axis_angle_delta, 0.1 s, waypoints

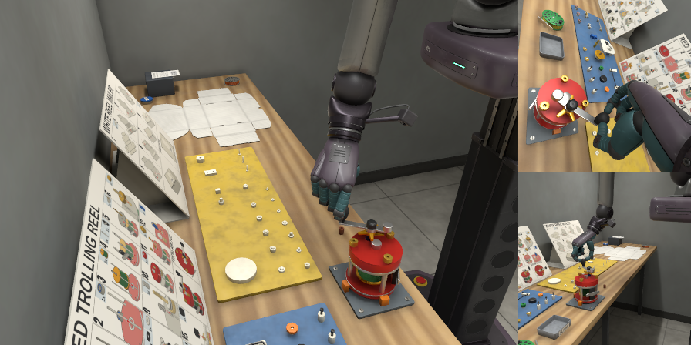R 404 198 148, 0 0 -100, 49 87 0, 8, tips 18 30 106, 18 61 108, 7 44 64, -10 41 58, -21 40 52. Base. Camera 629 773 614, -11 -84 -53, -99 15 -3

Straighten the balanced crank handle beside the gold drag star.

position: -0.3 -0.6 0.0; rotation: -0.01 0.01 -1.00 7.8; gripper: 0.3; thumb: 0.0 0.2 -0.1; index: 0.1 -0.5 -0.2; middle: 0.0 0.0 0.0; ring: 0.0 0.0 0.0; little: 0.1 -0.1 0.1
base: 0.0 0.0 0.1
